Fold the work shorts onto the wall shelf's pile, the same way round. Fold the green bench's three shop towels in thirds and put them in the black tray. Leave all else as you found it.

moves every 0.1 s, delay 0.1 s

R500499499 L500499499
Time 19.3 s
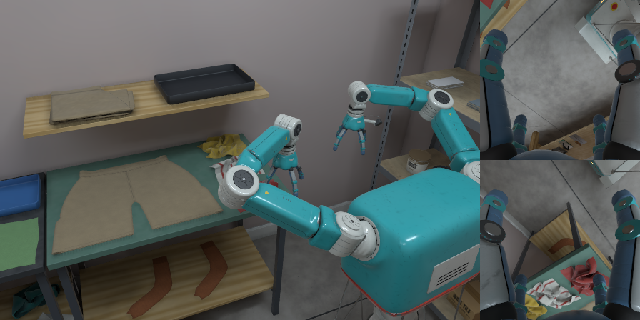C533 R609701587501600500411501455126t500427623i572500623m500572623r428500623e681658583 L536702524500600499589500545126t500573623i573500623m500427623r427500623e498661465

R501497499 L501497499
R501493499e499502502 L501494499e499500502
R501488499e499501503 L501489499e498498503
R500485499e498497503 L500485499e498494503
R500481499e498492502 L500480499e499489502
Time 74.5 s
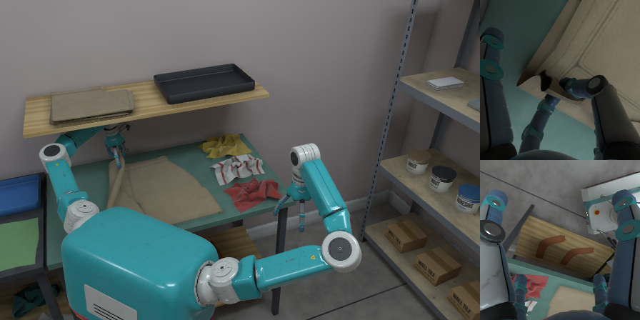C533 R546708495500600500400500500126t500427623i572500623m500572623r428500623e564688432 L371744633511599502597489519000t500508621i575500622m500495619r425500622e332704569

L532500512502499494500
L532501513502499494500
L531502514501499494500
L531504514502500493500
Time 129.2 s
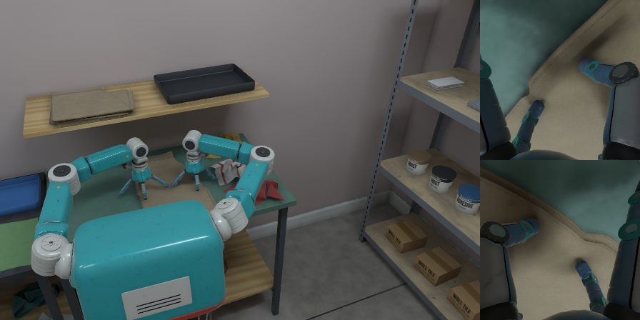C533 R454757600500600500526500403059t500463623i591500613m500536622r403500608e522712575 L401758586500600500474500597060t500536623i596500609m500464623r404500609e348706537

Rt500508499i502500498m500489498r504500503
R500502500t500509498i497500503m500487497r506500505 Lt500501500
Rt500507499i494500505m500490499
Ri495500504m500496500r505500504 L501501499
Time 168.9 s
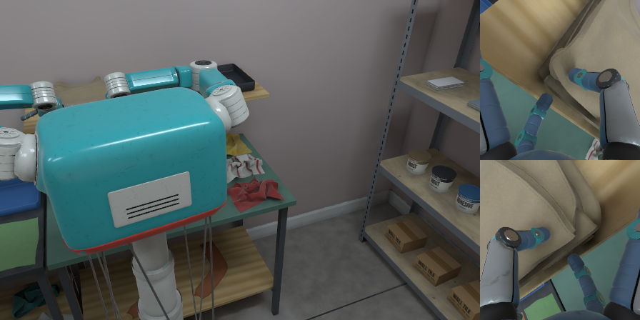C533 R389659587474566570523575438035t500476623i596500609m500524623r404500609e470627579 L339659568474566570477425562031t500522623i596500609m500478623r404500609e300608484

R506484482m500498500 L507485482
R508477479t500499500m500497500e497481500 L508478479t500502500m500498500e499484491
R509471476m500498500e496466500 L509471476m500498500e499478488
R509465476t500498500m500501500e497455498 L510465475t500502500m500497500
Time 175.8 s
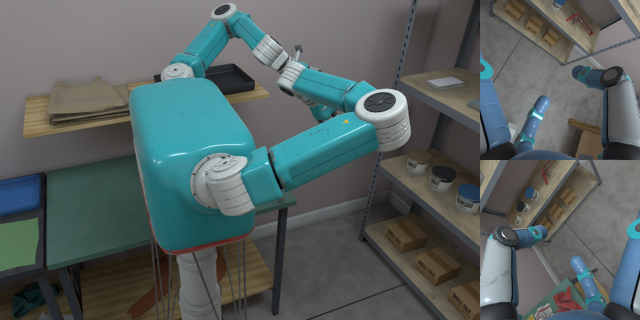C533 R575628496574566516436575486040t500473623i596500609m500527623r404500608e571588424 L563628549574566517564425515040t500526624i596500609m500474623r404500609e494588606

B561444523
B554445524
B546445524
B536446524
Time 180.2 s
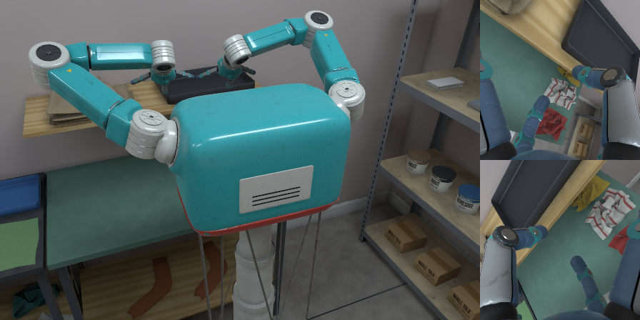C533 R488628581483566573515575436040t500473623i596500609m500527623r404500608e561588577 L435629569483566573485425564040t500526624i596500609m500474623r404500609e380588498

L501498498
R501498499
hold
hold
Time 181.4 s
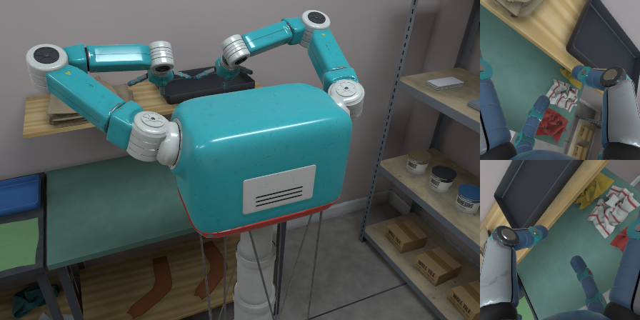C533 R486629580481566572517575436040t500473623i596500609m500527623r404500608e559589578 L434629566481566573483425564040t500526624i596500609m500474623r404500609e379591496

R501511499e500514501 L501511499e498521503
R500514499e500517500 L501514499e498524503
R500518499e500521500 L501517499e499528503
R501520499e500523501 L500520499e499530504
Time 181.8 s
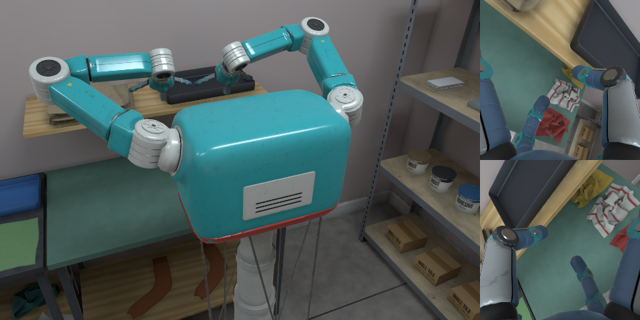C533 R486635580480566572517575436040t500473623i596500609m500527623r404500608e559597578 L434636566481566573483425564040t500526624i596500609m500474623r404500609e379602497

R501522499e500524501 L500523500e498531504
R500526499e499525502 L500526500e498533504
R500525499e499525501 L500524499e498531503
R500522499e499523501 L501522499e499528502
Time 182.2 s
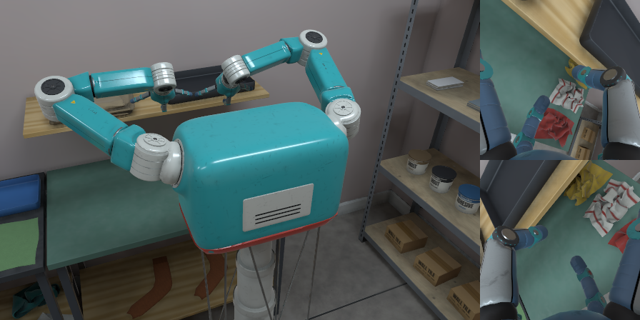C533 R486645580481566572517575436040t500473623i596500609m500527623r404500608e559605579 L434645566481566573483425564040t500526624i596500609m500474623r404500609e378612498

R501519499e500522501 L501520499e499526502
R501519499e500522501 L501519499e499525502
R500520499e500522501 L500519499e499526502
R500520499e499522501 L500520499e499526502
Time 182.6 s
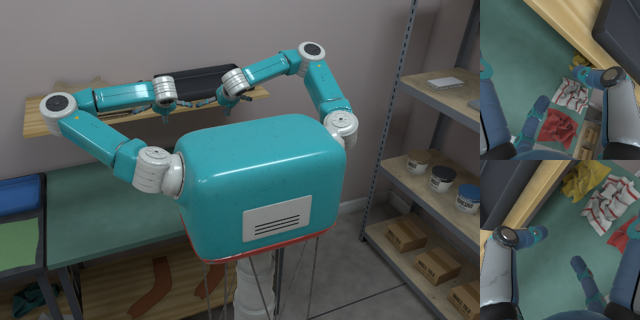C533 R486655580481566572517575436040t500473623i596500609m500527623r404500608e559615579 L434655566481566573483425564040t500526624i596500609m500474623r404500609e378624500

R500519499e499521501 L500519499e499525502
R501518499e500521501 L500518499e499523502
R501519499e500521501 L501520499e499524502
R500519500e499522501 L501520499e500525502
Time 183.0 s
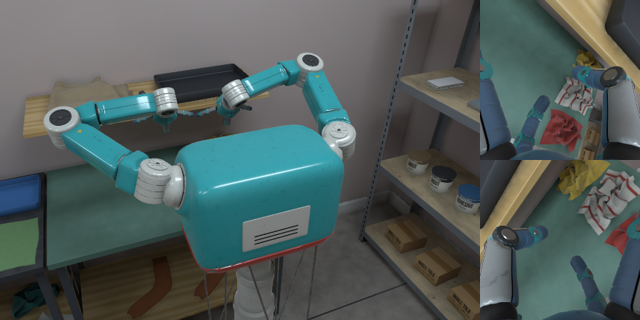C533 R486665580481566572517575436040t500473623i596500609m500527623r404500608e559626580 L434665566481566573483425564040t500526624i596500609m500474623r404500609e378637501

R500520500e499523501 L500521499e499526503
R500519499e499521501 L500519499e499525502
R500521498e499522502 L501520499e499526503
R500520499e499522502 L501520499e499525503
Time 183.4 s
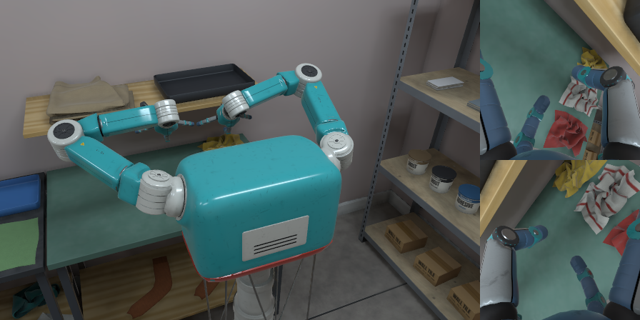C533 R486673580481566572517575436040t500473623i596500609m500527623r404500608e558634580 L434673566481566573483425563040t500526624i596500609m500474623r404500609e377646501

R500519500e499522502 L500519500e499524502
R501518500e499521502 L500518500e499523502
R501516499e499519501 L500517499e499522502
R500518499e499520502 L500518499e499523503
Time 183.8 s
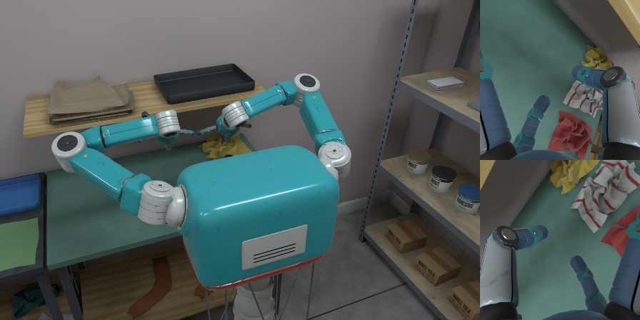C533 R486682580480566572517575436040t500473623i596500609m500527623r404500608e558643581 L434683567481566573483425564040t500526624i596500609m500474623r404500609e377656503

R500518499e498520502 L500517499e499522503
R500517499e499519502 L500516499e499521503
R501517499e499520502 L501517499e499522503
R501517499e499520502 L501518499e500523503
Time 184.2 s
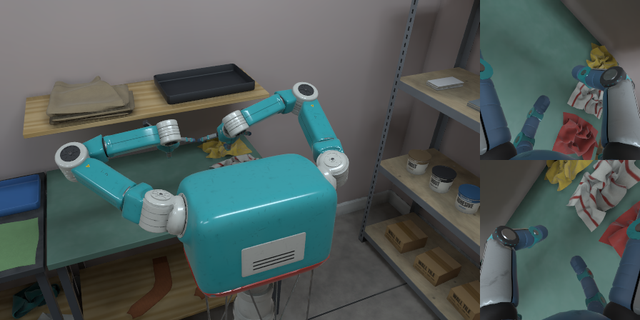C533 R486690580480566572517575436040t500473623i596500609m500527623r404500608e557651582 L434690566481566573483425564040t500526624i596500609m500474623r404500609e377666504

R500519499e498521502 L500519500e499524503
R500520499e498522503 L500519499e499524504
R500518499e498521503 L500518499e499523504
R500515499e499519502 L501516499e499521503
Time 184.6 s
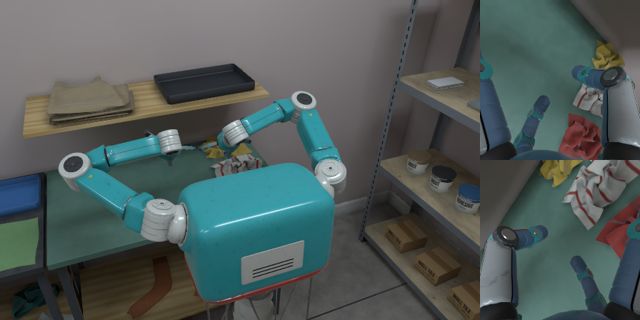C533 R486700580480566572517575436040t500473623i596500609m500527623r404500608e557663583 L434700566481566573483425564040t500526624i596500609m500474623r404500609e377678506

R500519499e498522503 L500520499e499525504
R500520500e498522503 L500520499e499525504
R500519499e498522503 L500519499e499524505
R500520499e497523504 L501519499e500526506
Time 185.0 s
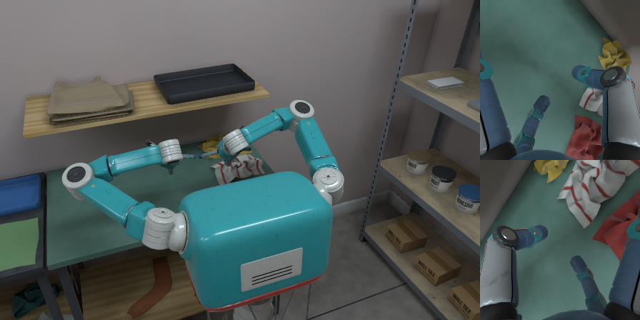C533 R486709580481566572517575436040t500473623i596500609m500527623r404500608e556672584 L434709567481566573483425564040t500526624i596500609m500474623r404500609e376689508

R500517499e498520503 L501516499e500523505
R500517499e498520503 L500518499e499523505
R501518499e498523504 L500519499e499526506
R501517499e497522504 L500517499e500526507
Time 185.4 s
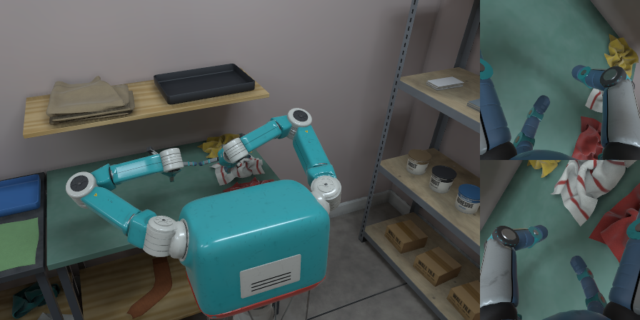C533 R486716580480566572517575436040t500473623i596500609m500527623r404500608e555679585 L434717566481566573483425564040t500526624i596500609m500474623r404500609e376697509

R501514499e498518503 L500514499e500522506
R500511498e498515502 L500510499e500518505
R500508499e498512502 L500507499e501514505
R500503500e499506501 L501503499e501510504
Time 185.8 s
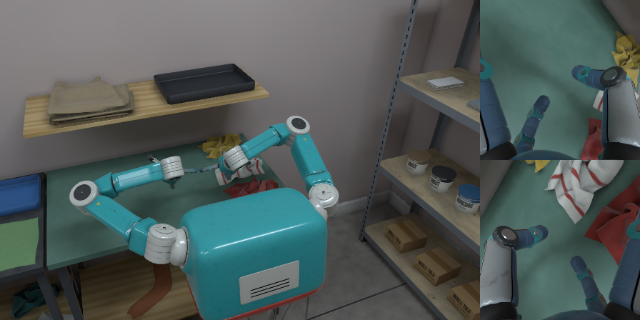C533 R486723580480566572517575436040t500473623i596500609m500527623r404500608e554687586 L434724566481566573483425564040t500526624i596500609m500474623r404500609e376706512

Le501507503
hold
R501500499
hold
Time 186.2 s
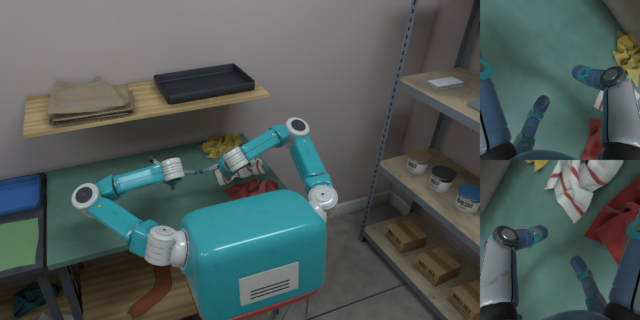C533 R486724580481566573517575436040t500473623i596500609m500527623r404500608e554688587 L434724566481566573483425564040t500526624i596500609m500474623r404500609e377709513

hold
R503499500499502500500 L502500500499501500500e498496498
R506500500498503500500e505495499 L504501502497503500500e499494497
R510500501496505500500e509491499 L507501503496505500500
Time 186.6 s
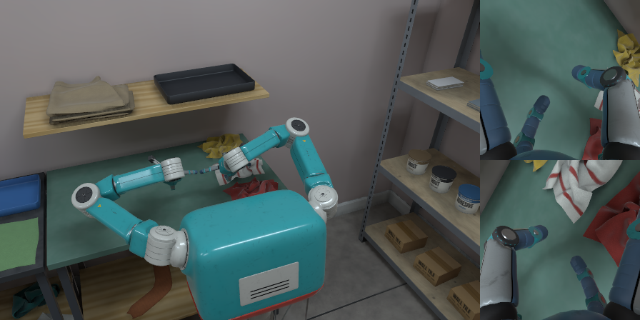C533 R487724580481567572516575435040t500473623i596500609m500527623r404500608e554689587 L434725566481566573484425564040t500526624i596500609m500474623r404500609e377709513

R513499501495507501500e511491499 L509502504495507500500t500499500m500501500
R516499502494509501500e514490499 L511503505494509501500
R519500503492510501500e518488498 L512504507492510501500t500498499m500502499
R522500503491512501500e520487497 L514504508491512500500t500499500m500501500
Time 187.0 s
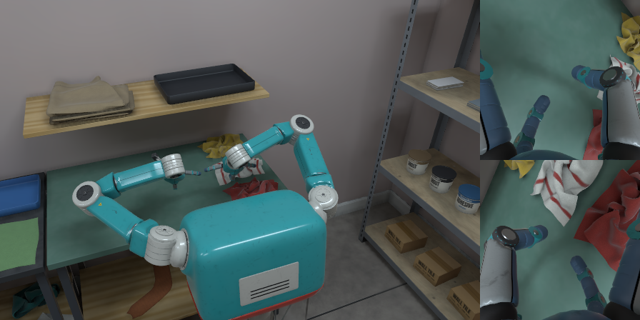C533 R492725581488571569509570429040t500473623i596500609m500527623r404500608e558684586 L438726568488571569491430571039t500526623i596500609m500474623r404500609e377708514

R525500503490513501500e522489497 L516505509490513500500t500499500m500501500
R525500503490513501500e524489496 L516506509490513501500t500496499i499500501m500506498r501500501
R525500504490513501500e525488495 L517506509490513501500t500498500i500500499m500502500r499500500
R526501504490514501500e525489494 L517506509490513501500t500496498i499500500m500506498r501500501
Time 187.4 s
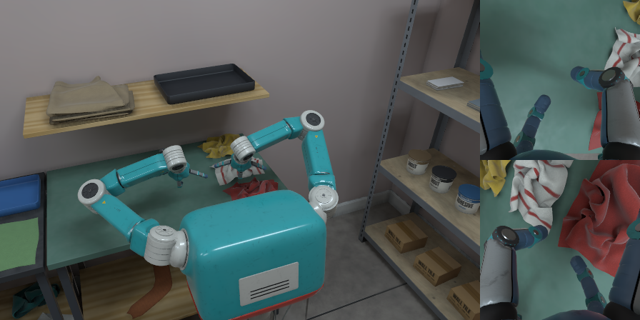C533 R503725582498580559493559420040t500473623i596500609m500527623r404500608e568679584 L445729572499581559506442581035t500524623i596500609m500476623r404500609e381709519

R526500503490514501500e526491494 L517505510490514501500t500500501i501500499m500500501r500500499
R526500504489514501500e525497496 L517506510490514501500t500497499i501500499m500504499
R525500504489514501500 L517505509490513501500t500500501i503500497m500499501
R525501503490513501500 L517505509491513501500i503500497r498500498
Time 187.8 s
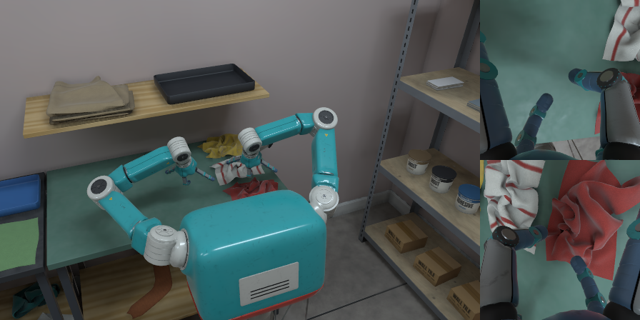C533 R515726584509590543472544415040t500473623i596500609m500527623r404500608e582676582 L453733577510590542526457586028t500521623i594500611m500480622r407500611e388710527

R525501503491513501500m500499500 L518506509492514502500m500499501r497500497
R522502502491514502500 L519507509493515503500i502500498r498500498
R519502501492514503500 L519506508494515504500t500499500i503500497r497500497
R516503498493515504500t500504499i499500500m500493498r501500501 L520506508495515505500i502500498r498500498
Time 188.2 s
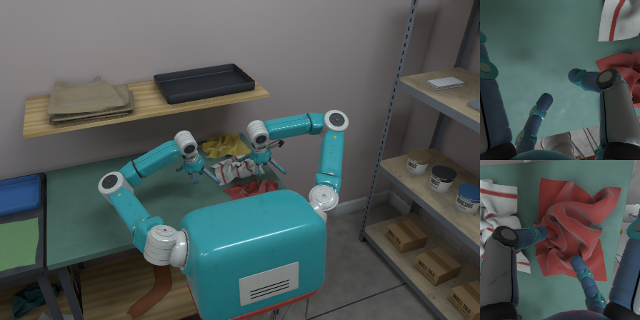C533 R525728585513595528454531417040t500473623i596500609m500526623r404500608e592679581 L461736581514595528546469583029t500521623i593500611m500479623r408500612e397711533

R514504496494515504500t500503500i500500499m500497500r499500500 L521506508495515505500i503500497m500501500r496500496
R512505495495515504500t500506498i499500500m500491497r501500501 L521506508495515505500t500496499i503500498m500506498r497500497
R511505495496516505500t500502501i501500499m500499501r500500499 L521507508495515505500t500499500i504500497m500501500r495500496
R510506494496515505500t500503499m500495498r501500501 L521506508496515505500t500496499i503500497m500506498r496500497
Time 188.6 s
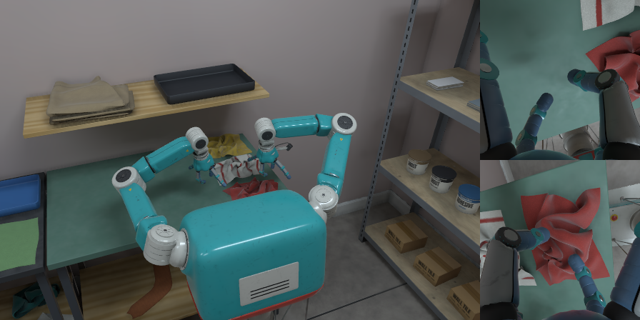C533 R531730584512598518437522426032t500477623i595500609m500522623r403500608e597681580 L469739584512598518564478574027t500520623i593500612m500480623r408500612e405710538

R510505493495515505500t500507498i499500501m500490496r501500501 L521507508496515505500t500501500i502500498m500499500r496500496
R510505494495516505500t500501500i501500500m500498500r498500498 L521507508496515505500t500497499i500500499m500505499r498500498
R509505494496516505500t500505498i499500501m500493497r500500499e515502493 L520507508496515505500t500501501i502500498m500498501r498500498
R509505494496514504500t500498501i501500500m500503502r498500498e515501492 L519505507496514505500t500497499i502500498m500504499r500500501
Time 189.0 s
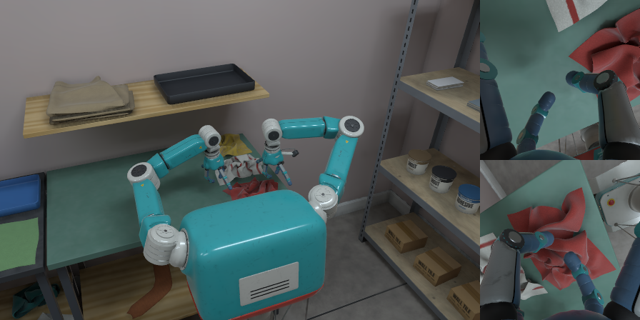C533 R535733581507599508418510444020t500482622i596500608m500515621r406500610e606683577 L479743588507599508582490556020t500517622i593500611m500484622r405500609e420709544

R508504495496512504500t500504498i496500503m500495498r500500499 L517505506496512504500t500501501i502500498m500498501r499500499
R507503496497510504500t500498501i501500500m500503502r496500497 L515504505497510503500m500498501
R506502496498508503500t500504499i497500503m500495498r499500499 L512503504498509503500t500501501i504500497m500499501
R504501496498506502500t500497502i502500498m500503502r496500496 L509501503499507502500i503500497m500499500r497500497
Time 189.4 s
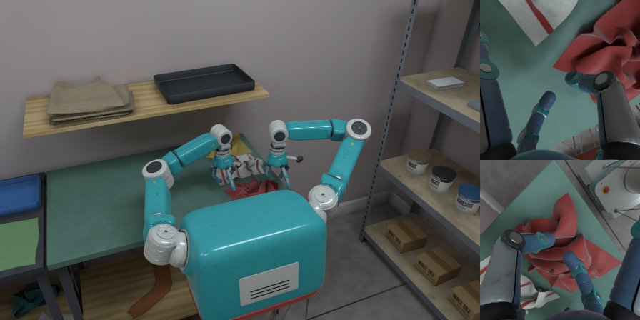C533 R538735579503600502409503458017t500483621i594500610m500513620r408500612e610684575 L485746591503600502590497543021t500517623i592500612m500483622r405500610e429708546

R503501498498505502500t500503499i498500501m500494498r498500498 L506501502499505501500r497500497
Rt500497502i501500499m500506503r497500497 L503500501i503500497m500499500
R501499499 Lr497500497
Li503500497
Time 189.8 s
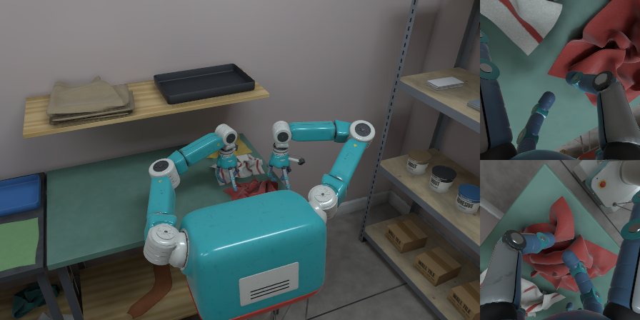C533 R539736578500600500406500465017t500483622i592500612m500514621r408500612e613685573 L488747592501600500594499535022t500518623i592500612m500483623r406500611e433708547

Rt500499501
Ri503500497 L500500499
L501507499
L501514500
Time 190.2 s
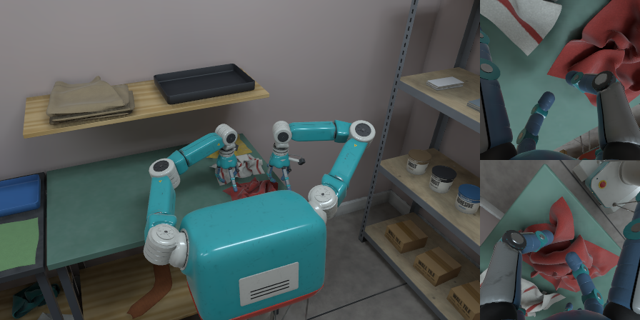C533 R540736578500600500407500464024t500481623i594500610m500518623r408500612e613685573 L488747592501600500593499535022t500518623i592500613m500482623r406500611e433709547

Ri503500497 L501518501
L501518501
L501518500
L501517500
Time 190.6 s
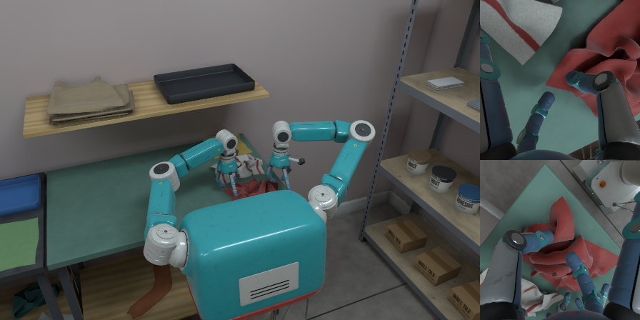C533 R540736578500600500407500464024t500481623i594500611m500518623r408500612e613685573 L488754592501600500594499535022t500518623i591500613m500482623r406500611e433712547

L500509500
L500502500
Lt500501500
Lm500499501
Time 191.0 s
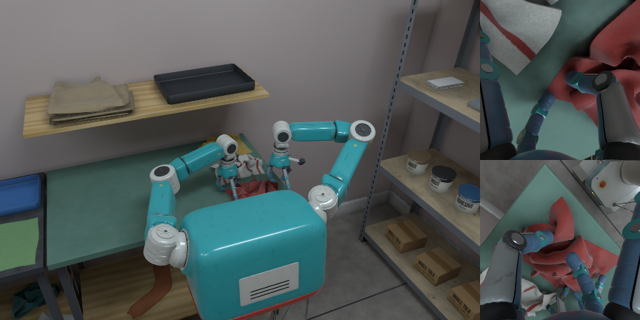C533 R540736578500600500407500464024t500481623i594500611m500518623r408500612e613685573 L488759592501600500594499535021t500517623i591500613m500483622r406500611e433714547

Li505500496r498500498
Lt500494498i504500497m500507497
Lt500488495i501500499m500515493r501500501
Lt500484491i497500503m500521487r503500503
Lt500489494i494500504m500516491r505500504
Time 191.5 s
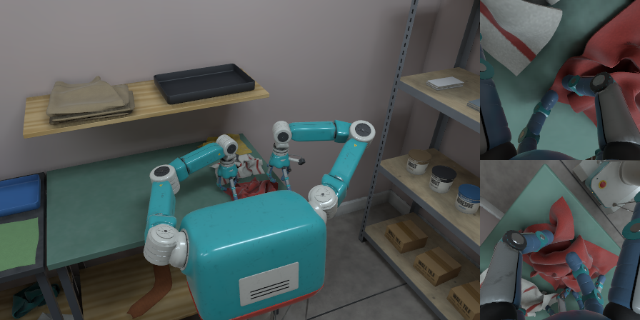C533 R540736578500600500407500464024t500481623i594500611m500518623r408500612e613685573 L488759592501600500594499535000t500507618i593500611m500494617r408500612e433715547

Lt500510505i503500497m500489506r497500497
Lt500508505m500490507r495500495
Lt500503502i506500495m500496503r496500497
Lt500502502i506500495m500498502r496500497
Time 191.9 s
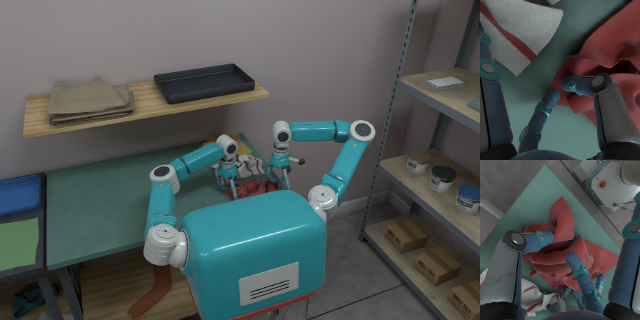C533 R540736578500600500407500464024t500481623i594500611m500518623r408500612e613685573 L488759592501600500594499535009t500511621i591500613m500489621r407500611e433715547

Lt500495498i503500498m500507497r501500501
Lt500491496i499500501m500513493r505500504
Lt500492497i494500504m500511495r507500506
Lt500491495m500512492r506500504
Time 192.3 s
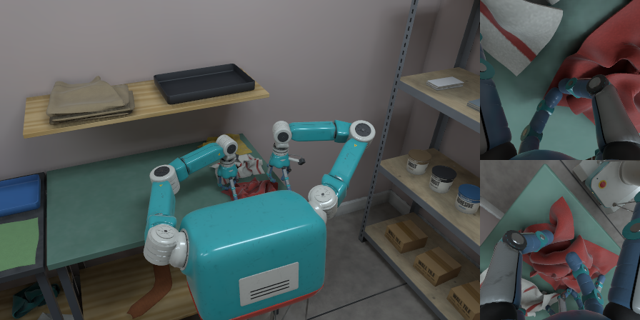C533 R540736578500600500407500464024t500481623i594500611m500518623r408500612e613685573 L488759592501600500594499535000t500506619i592500612m500496618r410500614e433715547

L501499499i495500504m500511493r504500503
Lt500505503i507500494m500494504r492500493
Lt500500501i505500496m500501500r494500495
Lt500494497i502500498m500510495r497500497
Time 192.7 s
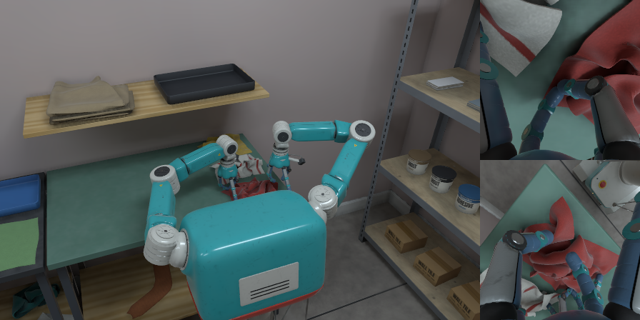C533 R540736578500600500407500464024t500481623i594500611m500518623r408500612e613685573 L488759592501600500594499535000t500506620i592500612m500495619r410500614e433715547

Lt500502502i504500496m500498502r495500496
Lt500498499i503500497m500503499r496500497
Lt500502502i506500495m500496503r494500494
Lt500496498i504500497m500506496r498500498
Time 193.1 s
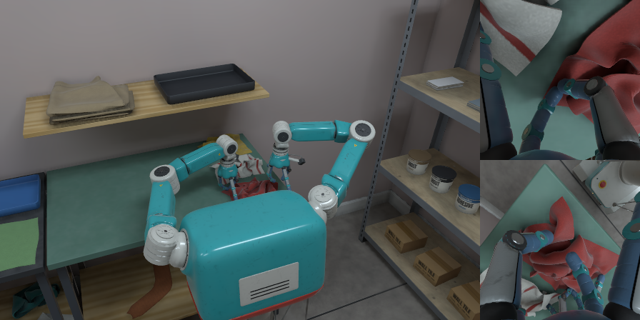C533 R540736578500600500407500464024t500481623i594500611m500518623r408500612e613685573 L488759592501600500594499535000t500506620i591500613m500495620r407500611e433715547

Lt500491495i501500499m500514491r502500501
Lt500488492i496500503m500518487r504500503
Lt500489493i494500505m500516489r504500503
Li495500504r503500502
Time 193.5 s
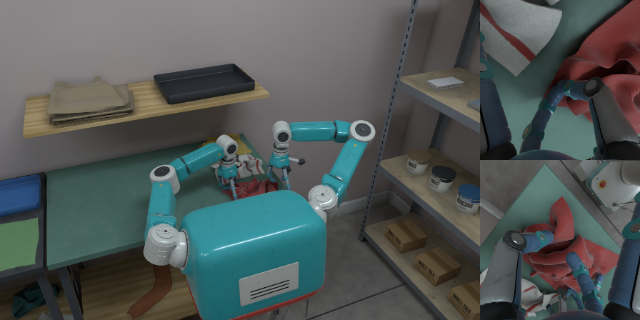C533 R540736578500600500407500464024t500481623i594500611m500518623r408500612e613685573 L488759592501600500594499535000t500505620i591500613m500497619r412500615e433715547

Lt500502502i506500495m500497502r491500493
Lt500497498i505500496m500506497r492500493
Lt500491494i502500498m500514490r494500496
Lt500499503i504500496m500500503r494500494
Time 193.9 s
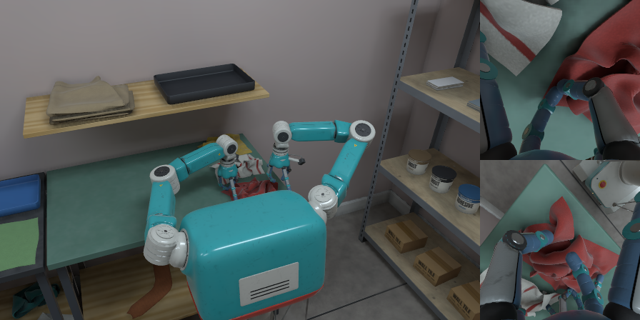C533 R540736578500600500407500464024t500481623i594500611m500518623r408500612e613685573 L488759592501600500594499535000t500505621i593500612m500496620r409500613e433715547

Lt500500503
Lt500500503m500500503
Lt500496501m500504503
Lt500495500m500505502
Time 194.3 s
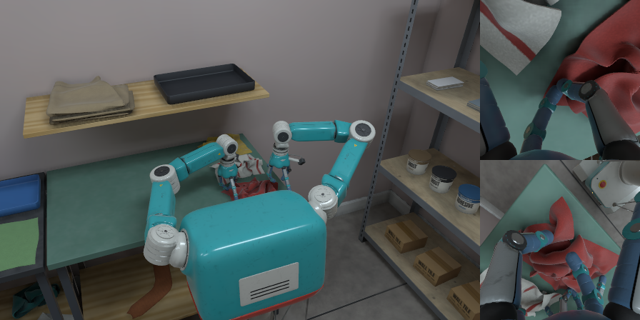C533 R540736578500600500407500464024t500481623i594500611m500518623r408500612e613685573 L488759592501600500594499535000t500505624i596500608m500496624r405500609e433714547

Lt500494499m500506501r499500500
Lt500490494i499500501m500513495r500500501
L500505500t500482489i497500503m500523487r502500502
Lt500477484i495500504m500530480r505500504
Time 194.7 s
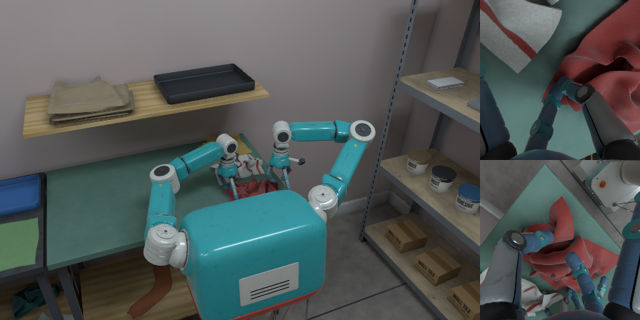C533 R540736578500600500407500464024t500481623i594500611m500518623r408500612e613685573 L488758592501600500594499535000t500506626i596500609m500499626r404500609e433714547

Li495500504r505500504
Li495500504r505500504
Li495500504m500529480r505500504
Li495500504r505500504
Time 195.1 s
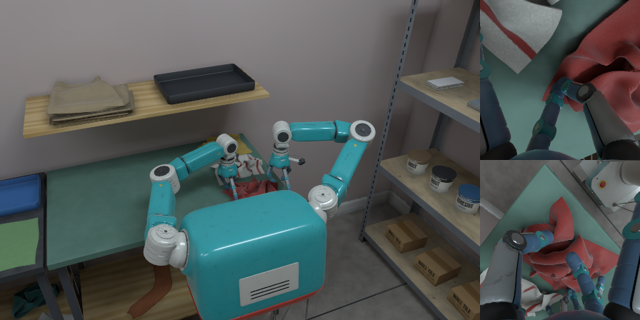C533 R540736578500600500407500464024t500481623i594500611m500518623r408500612e613685573 L488758592501600500594499535000t500506626i591500613m500499626r409500613e433714547

Li494500504r506500504
Li494500504r506500504
Li494500503r506500504
Li494500503r506500503
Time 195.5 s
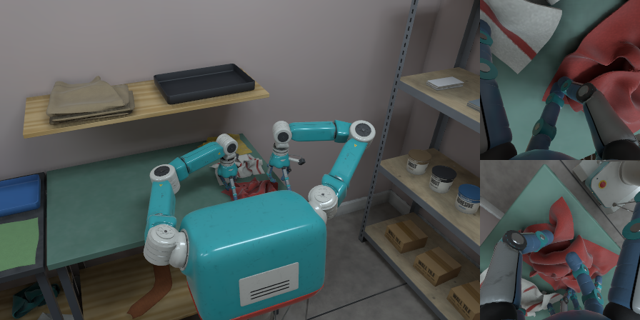C533 R540736578500600500407500464024t500481623i594500611m500518623r408500612e613685573 L488758592501600500594499535000t500506626i583500618m500499626r416500618e433714547

Li494500503r505500503
Li494500503
L500503500r504500502
L500499499r503500501
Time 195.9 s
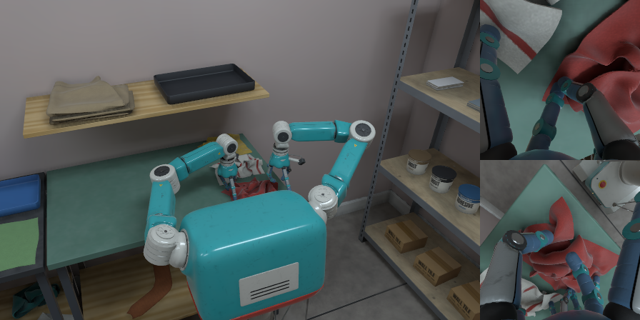C533 R540736578500600500407500464024t500481623i594500611m500518623r408500612e613685573 L488758592501600500594499535000t500506626i577500621m500499626r421500621e433714547

L499496499r502500501
L499492499r502500501
L499490499
L500490499
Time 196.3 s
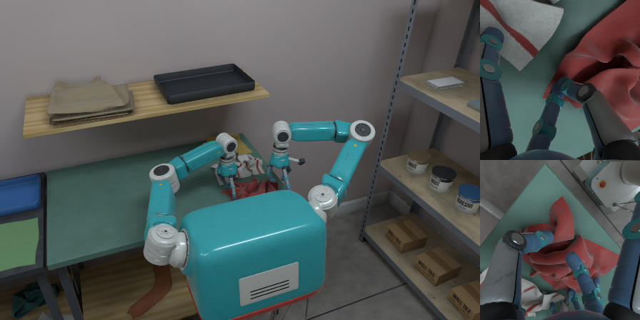C533 R540736578500600500407500464024t500481623i594500611m500518623r408500612e613685573 L488756592501600500594499535000t500506625i576500622m500499626r423500622e433713547

L500492499r501500500
L500495499t500496498i501500500m500501500r500500499
Li509500495m500498497r491500495
Lt500496497i514500492r485500492
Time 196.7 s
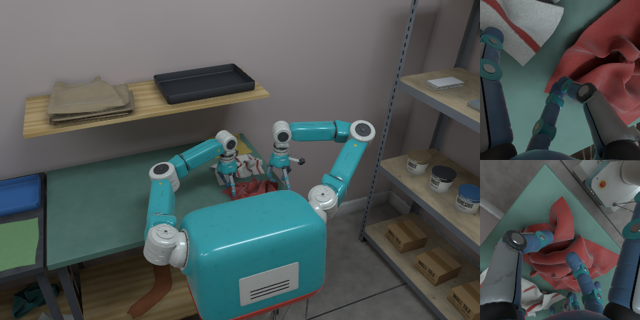C533 R540736578500600500407500464024t500481623i594500611m500518623r408500612e613685573 L488754592501600500593499535000t500507626i577500621m500497627r423500621e433712547

Li515500491r484500491
Li512500492m500503497r488500492
Lt500496498m500506497
Lt500496498m500507497
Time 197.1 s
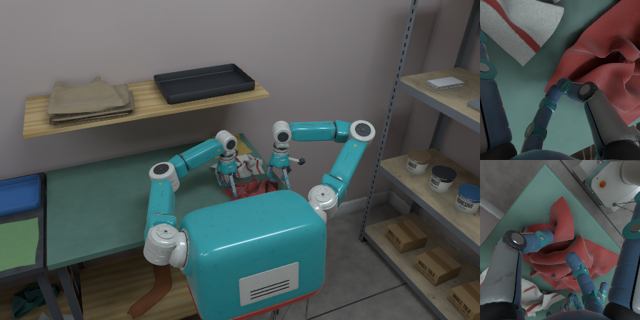C533 R540736578500600500407500464024t500481623i594500611m500518623r408500612e613685573 L488754592501600500593499535000t500505624i592500612m500494625r408500612e433712547

hold
hold
hold
Lm500505497
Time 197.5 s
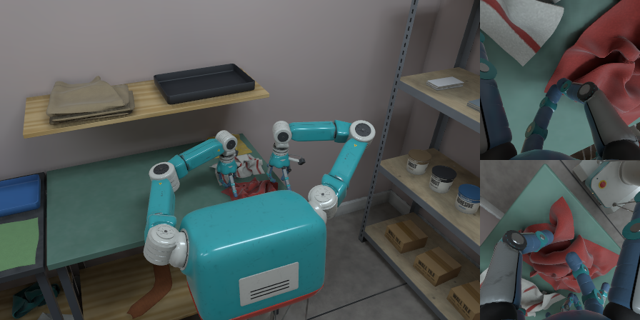C533 R540736578500600500407500464024t500481623i594500611m500518623r408500612e613685573 L488754592501600500593499535000t500505624i593500611m500495625r406500611e433712547

hold
Lt500497498
hold
hold
